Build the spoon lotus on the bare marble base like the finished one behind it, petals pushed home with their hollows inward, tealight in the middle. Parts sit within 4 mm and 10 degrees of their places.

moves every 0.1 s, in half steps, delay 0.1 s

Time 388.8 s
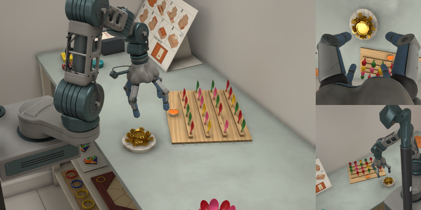C532 R500736634517598492554498584121t500432658i569500658m500571658r431500658e458632589

R563502548508508502500t500511500i488500500m500490500r512500500
R561504547508508502500t500511500i488500500m500490500r512500500
R563506548506506500500t500511500i488500500m500490500r512500500
R562508550508506500500t500512500i488500500m500489500r512500500
R563508548508506502500t500512500i488500500m500489500r512500500e544530536
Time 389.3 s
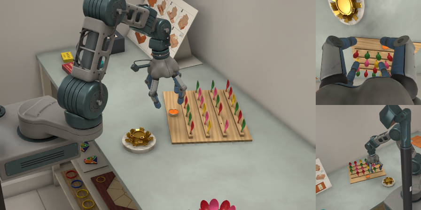C532 R517738647514599497559494580088t500449658i551500658m500557658r448500658e469637601

R564510546506506502500t500513500i488500500m500488500r512500500
R562516545506506502500t500513500i488500500m500487500r512500500
R557524546506506500500t500513500i487500500m500487500r513500500
R543534531t500506500i488500500m500486500r512500500
R526540516502502499500t500505500i494500500m500487500r506500500
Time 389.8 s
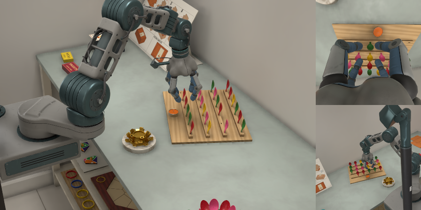C532 R531743659512599500563492577052t500468658i534500658m500539658r466500658e480646611

R511528505i496500499m500493499r504500499
Rt500503499i497500499r503500499
R500500500t500501500i498500500m500498500r502500500
Ri499500500m500498500
hold
